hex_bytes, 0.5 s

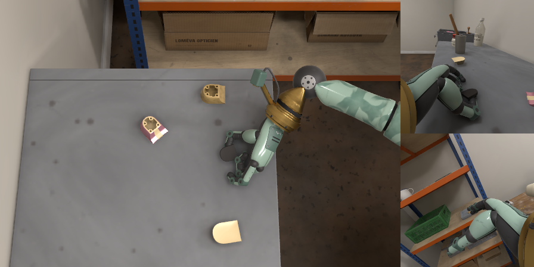R 525 782 559, -81 28 51, 53 -1 85, 81, tips 13 -10 103, 18 89 104, 3 90 105. L 45 1108 386, -78 63 -6, -5 2 100, 29, tips 13 -11 90, 13 -68 91, 5 -37 62. Camera 1109, 0 93 37, 100 0 0

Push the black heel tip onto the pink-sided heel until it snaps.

7FF7FF7F88008008000008008008008008008008008008008098318028428017C5A527F47FE807800800800800800800
